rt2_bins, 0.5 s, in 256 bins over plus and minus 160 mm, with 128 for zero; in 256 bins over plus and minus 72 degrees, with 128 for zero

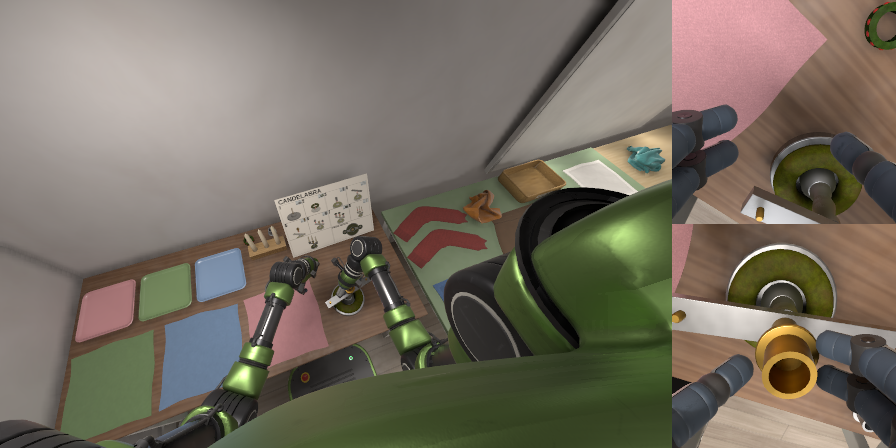R 347 -168 176, 1 -3 -100, 46 -89 3, 37, tips 0 -27 145, 12 27 146, -12 26 146. L 425 -32 167, 0 0 -100, 60 -80 0, 55, tips 0 37 145, 12 -36 146, -12 -35 146. Base. Head -20 58. Camera 97 -24 1073, 50 -18 -85, -34 -94 0

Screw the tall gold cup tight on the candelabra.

0 128 128 128 128 128 128 213 128 133 128 128 123 128 128 125 128 128 128 128 128 128 128 143 128 128 128 128 128 128 128 128 128 128 128 128 128 128
